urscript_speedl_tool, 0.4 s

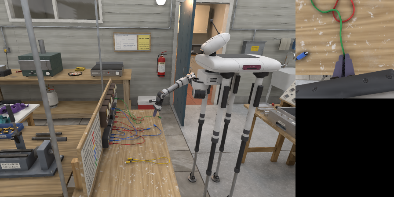R 76 845 1641, -29 95 -8, -25 1 97, 4. Base. Camera 889, 0 37 93, 100 -1 0

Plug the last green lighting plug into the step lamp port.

speedl(in_tool([0.050, 0.075, 0.020, 0.31, 0.00, -1.01]), a=5)
rq_move(255)
set_base([0.000, 0.000, 0.000])
